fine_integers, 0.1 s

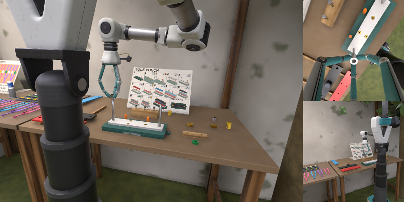R 324 24 163, 0 0 -100, -100 -4 0, 15, tips 0 -13 199, 13 8 199, -13 7 199. Base. Camera -311 -327 351, 93 23 -29, 25 -97 4
32359,2405,16264,-22642,21762,-46,1547,0,-1275,19864,1251,797,19875,-1290,730,19926,0,0,0

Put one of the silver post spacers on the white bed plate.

32247,2356,15579,-22647,21766,-46,49,0,8,19460,-403,-48,19198,510,-342,19185,-2,2,0
